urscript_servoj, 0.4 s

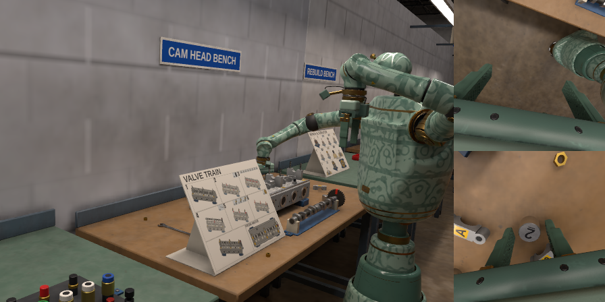R joints 74 66 -95 78 -115 75 -113, 455 -481 29, 0 0 -100, 96 27 0, 48. L joints 131 65 -104 102 -120 132 -51, 425 364 388, 0 0 -100, -64 -77 0, 110. Torso joints 368. Base. Camera 980 1487 534, -17 -97 -16, -99 16 6
servoj([1.2859, 1.1439, -1.6580, 1.3562, -2.0044, 1.3144, -1.9747]) # right
rq_move(143) # right
servoj([2.2823, 1.1289, -1.8086, 1.7767, -2.0952, 2.3101, -0.8870]) # left
rq_move(0) # left
set_torso([0.368])
set_base([0.000, 0.000, 0.0000])

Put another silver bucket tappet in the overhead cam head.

servoj([1.2854, 1.1456, -1.6571, 1.3606, -2.0086, 1.3100, -1.9686]) # right
rq_move(253) # right
